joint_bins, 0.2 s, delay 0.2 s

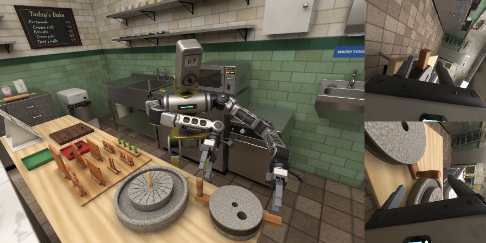R joints 100 -12 -104 73 -130 97 19, 548 63 978, 76 -35 -55, 50 -23 84, 110. L joints 51 47 -41 74 76 -38 -108, 676 305 917, 81 -36 -47, 43 -19 88, 58. Torso joints 349. Base. Camera 1125 18 1482, -90 -5 -43, -2 100 -8

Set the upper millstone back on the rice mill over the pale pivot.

128 128 128 128 128 128 128 254 128 128 128 128 128 128 128 134 128 128 128 128
